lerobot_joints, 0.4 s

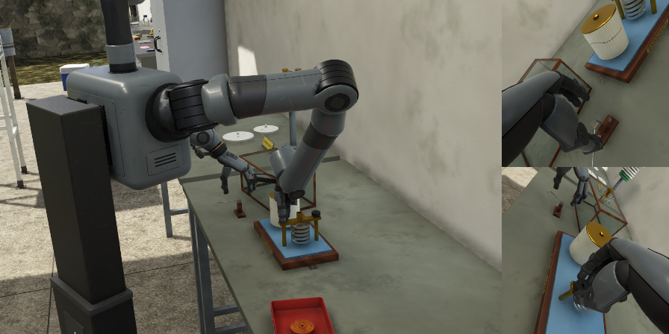R joints 87 63 -132 119 -11 -23 109, 449 -93 130, 0 1 -100, 74 67 1, 17, tips 16 26 124, 25 60 125, 6 59 124, -13 42 57. L joints 33 66 -60 102 76 -33 -15, 548 224 93, 0 0 -100, -62 78 0, 64, tips 17 -6 124, 27 -87 125, 6 -87 124, -16 -87 121. Torso joints 831. Base. Camera -629 -1216 837, 61 71 -34, 74 -67 -6
{"right_j1.pos": 86.7, "right_j2.pos": 63.0, "right_j3.pos": -132.2, "right_j4.pos": 119.1, "right_j5.pos": -11.3, "right_j6.pos": -22.7, "right_j7.pos": 108.6, "right_grip.pos": 18, "right_thumb_x.pos": 16.4, "right_thumb_y.pos": 26.3, "right_thumb_z.pos": 123.6, "right_index_x.pos": 24.7, "right_index_y.pos": 60.1, "right_index_z.pos": 125.0, "right_middle_x.pos": 5.6, "right_middle_y.pos": 59.3, "right_middle_z.pos": 124.0, "right_ring_x.pos": -13.5, "right_ring_y.pos": 42.2, "right_ring_z.pos": 56.6, "left_j1.pos": 33.1, "left_j2.pos": 66.2, "left_j3.pos": -59.6, "left_j4.pos": 102.0, "left_j5.pos": 75.5, "left_j6.pos": -32.9, "left_j7.pos": -15.3, "left_grip.pos": 67, "left_thumb_x.pos": 16.6, "left_thumb_y.pos": -6.2, "left_thumb_z.pos": 123.9, "left_index_x.pos": 27.2, "left_index_y.pos": -86.9, "left_index_z.pos": 125.2, "left_middle_x.pos": 5.6, "left_middle_y.pos": -87.4, "left_middle_z.pos": 124.4, "left_ring_x.pos": -16.2, "left_ring_y.pos": -87.3, "left_ring_z.pos": 121.2, "t1.pos": 831.2, "forward.pos": 0.0, "left.pos": 0.0, "turn_left.pos": 0.0}

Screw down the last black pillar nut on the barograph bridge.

{"right_j1.pos": 77.3, "right_j2.pos": 53.6, "right_j3.pos": -119.4, "right_j4.pos": 127.2, "right_j5.pos": 17.2, "right_j6.pos": -71.0, "right_j7.pos": 129.4, "right_grip.pos": 2, "right_thumb_x.pos": 18.6, "right_thumb_y.pos": 47.6, "right_thumb_z.pos": 117.4, "right_index_x.pos": 23.7, "right_index_y.pos": 48.5, "right_index_z.pos": 120.9, "right_middle_x.pos": 5.6, "right_middle_y.pos": 51.2, "right_middle_z.pos": 120.3, "right_ring_x.pos": -13.3, "right_ring_y.pos": 41.4, "right_ring_z.pos": 57.0, "left_j1.pos": 33.1, "left_j2.pos": 66.0, "left_j3.pos": -59.7, "left_j4.pos": 101.7, "left_j5.pos": 75.6, "left_j6.pos": -32.9, "left_j7.pos": -15.5, "left_grip.pos": 67, "left_thumb_x.pos": 16.5, "left_thumb_y.pos": -6.6, "left_thumb_z.pos": 123.9, "left_index_x.pos": 26.8, "left_index_y.pos": -86.8, "left_index_z.pos": 125.2, "left_middle_x.pos": 5.6, "left_middle_y.pos": -87.5, "left_middle_z.pos": 124.4, "left_ring_x.pos": -16.1, "left_ring_y.pos": -87.8, "left_ring_z.pos": 121.2, "t1.pos": 831.7, "forward.pos": 0.0, "left.pos": 0.0, "turn_left.pos": 0.0}
